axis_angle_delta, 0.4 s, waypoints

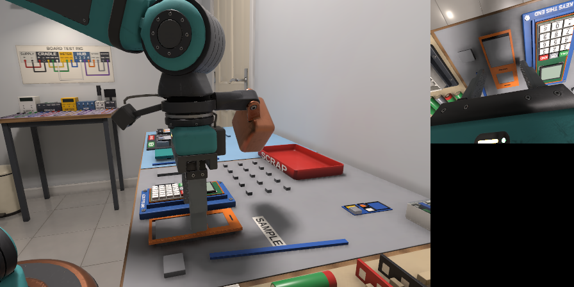R 555 -209 38, 0 0 -100, -11 99 0, 70. Camera 547 -539 211, 12 96 -24, 99 -13 -2

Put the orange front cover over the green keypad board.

position: 0.0 0.0 -1.5
